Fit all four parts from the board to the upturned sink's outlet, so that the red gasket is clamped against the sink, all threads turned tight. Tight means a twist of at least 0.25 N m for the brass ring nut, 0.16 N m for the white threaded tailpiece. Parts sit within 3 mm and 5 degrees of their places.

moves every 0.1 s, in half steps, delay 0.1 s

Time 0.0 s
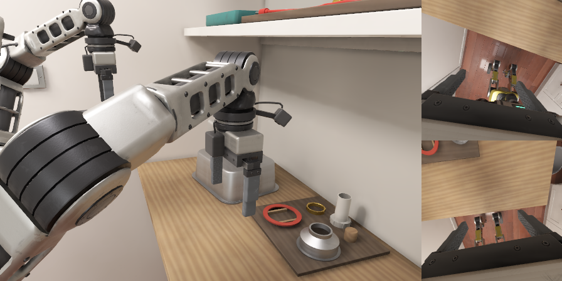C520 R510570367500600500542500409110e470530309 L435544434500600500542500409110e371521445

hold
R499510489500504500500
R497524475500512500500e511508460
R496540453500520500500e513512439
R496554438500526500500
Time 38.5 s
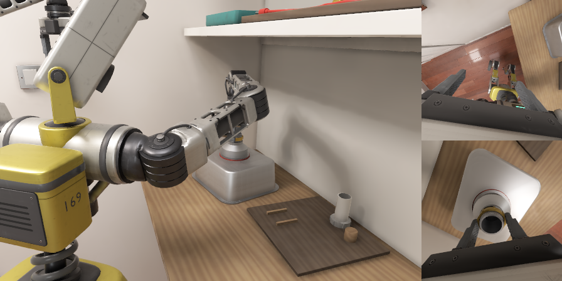C520 R524592514500600500445500416056e527543443 L387523487500600500597500474110e338500445

R500502500500604500500
R501502498499604502500
R501502498499604502500
R501502498499604502500e498492499
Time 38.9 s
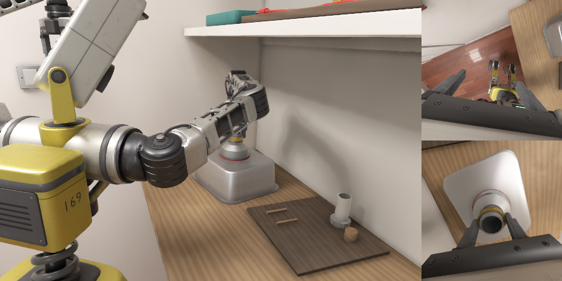C520 R524592514500600500404500471056e527542442 L387523487500600500597500474110e338500445

R500502500499604502500
R498502499499604502500
R498502499499604502500
R498502499499604502500
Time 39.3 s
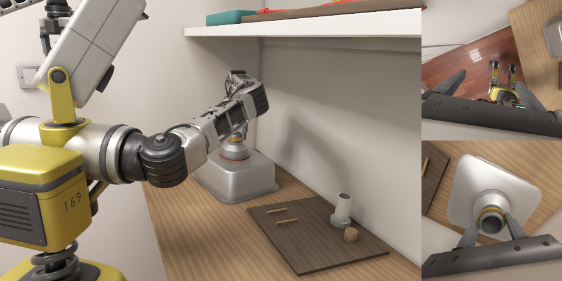C520 R524592514501600500412500548056e527541442 L387523487500600500597500474110e338500445

R498502499499604502500
R498502499499604502500e496490498
R498502499499604502500
R498502499500604500500
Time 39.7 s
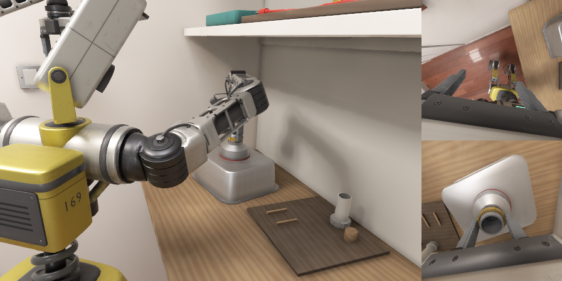C520 R524592514500600500473500596056e526539442 L388523487500600500597500474110e338500445

R498502499500604500500
R498502499502604501500
R500502500500604500500
R500502500500604500500
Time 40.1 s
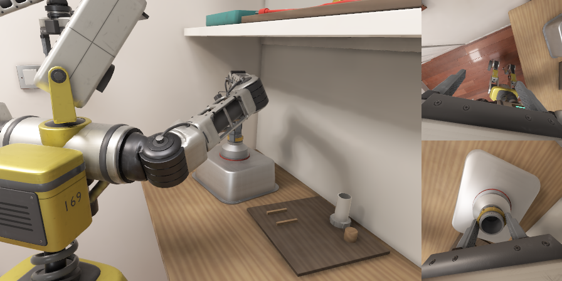C520 R524592514500600500559500581056e525538442 L387523487500600500597500474110e338499445

R500502500500598500500
R500502500500560500500
R500502500500520500500
hold
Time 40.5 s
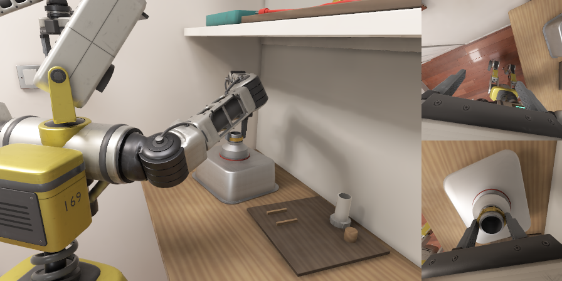C520 R524592514500600500593500537056e525537442 L387523487500600500597500474110e338500445

hold
R500502500500500500514
hold
hold
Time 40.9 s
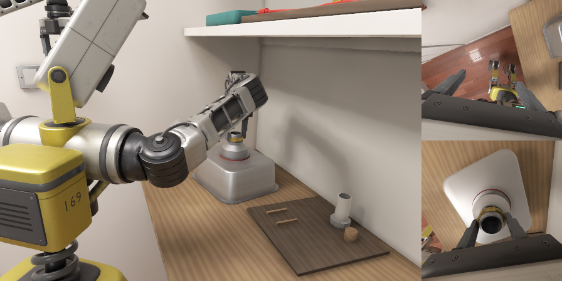C520 R524592514500600500593500536070e525537442 L387523487500600500597500474110e338500445

hold
R499500502500492500500
R499500502500454500500e498498499
R500500500500414500500
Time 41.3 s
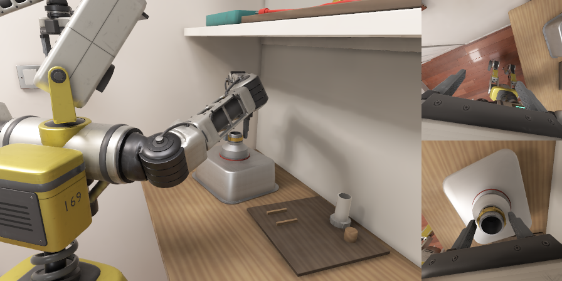C520 R524593514500600500592500538070e525537442 L387523487500600500597500474110e338500445

R500498500502396501500
R500500500500394500500
R500500500500394500500
R500500500500392500500
